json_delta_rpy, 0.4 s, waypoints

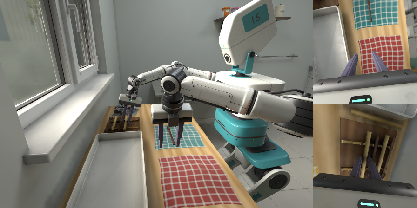R 678 -140 31, 26 0 -97, 97 2 26, 22. L 474 270 132, 0 -26 -97, -100 -1 0, 52. Base. Camera 561 803 485, -7 -94 -34, -100 8 -1

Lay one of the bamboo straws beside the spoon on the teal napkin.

{"right": {"position": {"x": 0.0, "y": 0.1, "z": 0.2}, "grip": 0.13}}
